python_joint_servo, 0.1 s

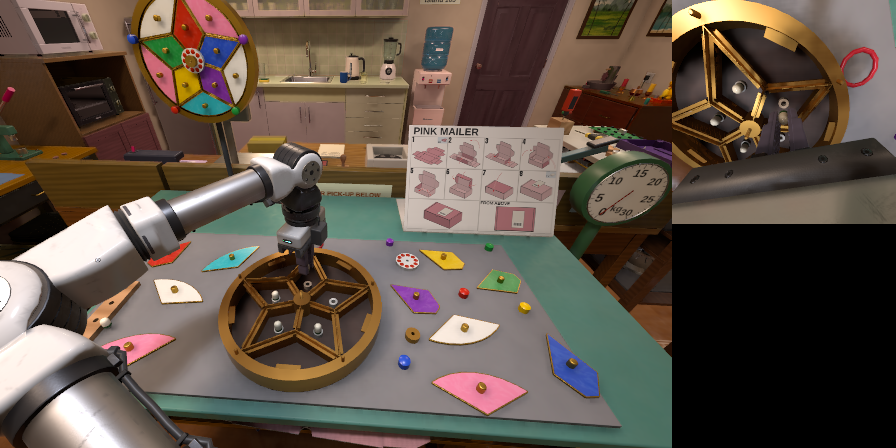R joints -70 108 80 109 70 93 67, 680 99 937, 0 0 -100, 95 -31 0, 12. Torso joints 533. Base. Head 4 35. Camera 258 6 1342, 82 6 -57, 7 -100 0
arm.servo_j([-1.229, 1.883, 1.399, 1.910, 1.221, 1.619, 1.170])
arm.gripper.move(0.012)
torso.move(0.533)
base.move(0.000, 0.000, 0.000)
head.move(0.069, 0.610)

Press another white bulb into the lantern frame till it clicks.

arm.servo_j([-1.229, 1.882, 1.400, 1.909, 1.223, 1.619, 1.171])
arm.gripper.move(0.000)
